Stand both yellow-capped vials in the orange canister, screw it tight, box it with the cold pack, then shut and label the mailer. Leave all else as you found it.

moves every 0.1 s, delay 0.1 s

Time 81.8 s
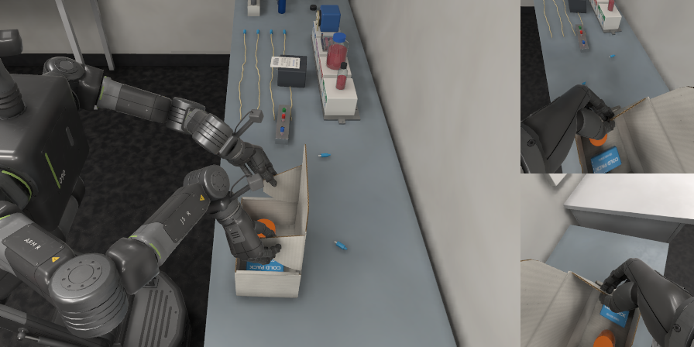C546 R507702389560570538512539409004t515536624i520554625m504556626r487553622l472549609e435651329 L508701438561570461490459409003t515464624i521448626m503445625r487447622l473451609e446695494

R487510505501500490500t503514496i500494498r501497499e495569490 L487511498500500490500t502487496i499510496
R485514504500501487500t502513496r500499499e491571494 L484514498500500487500t501488496m500504498
R483517505499501484500t502512497i500495498e488569500 L483518498501499484500t501489497i499509497
R483520503498499483500m501492497e483559499 L483521501502503483500t501490497
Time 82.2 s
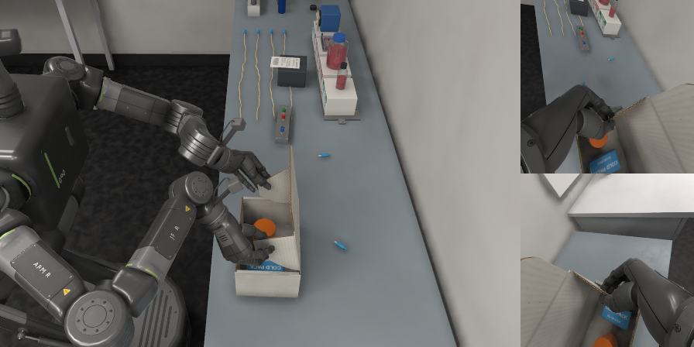C546 R503705390570562535515535408004t515536624i520554625m504555627r487553622l472549609e434671328 L503705438571561464486462408002t515464624i521447626m504446625r487447622l473451609e443699496

R485521501497496484500t503511497e479544493 L485522505504508484500e480527523
R487520499495492486500r501500500e476530488 L488521509506514486500m500502499r501502499e474530530
R490519498494489488500t502510497m500493497e474524485 L491520511508517487500i499508497m500501500e470529533
R493513498495490492500t501504499i500498499m500497499r500500501e478517488 L494514509507514491500t500490497e477519527
